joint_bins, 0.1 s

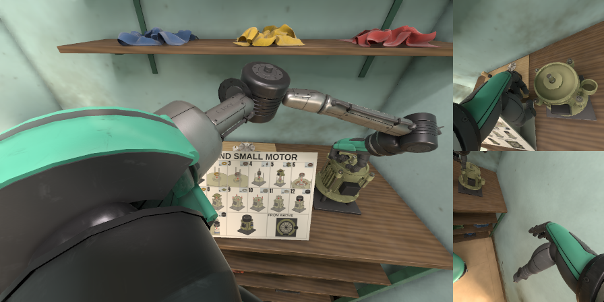R joints 113 105 -59 127 -72 100 -161, 259 -376 481, 0 0 -100, 99 14 0, 96, tips 15 -12 123, 21 106 124, 4 106 125, -13 107 122, -28 104 102. L joints 97 24 -107 74 69 -97 124, 575 185 209, 3 -2 -100, -28 -96 1, 5, tips 18 -32 106, 18 -62 108, 6 -43 74, -10 -40 66, -22 -39 59. Torso joints 416. Base. Head 57 39. Camera 50 71 587, 42 65 -63, 84 -55 -1

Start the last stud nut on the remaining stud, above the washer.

128 128 128 128 128 128 128 255 128 128 128 128 128 128 128 128 128 128 128 128 128 128 128 132 132 130 130 130 123 125 13 128 128 128 128 128 128 128 128 128 128 128 128 128 128 128 128 128 128 128 128 128
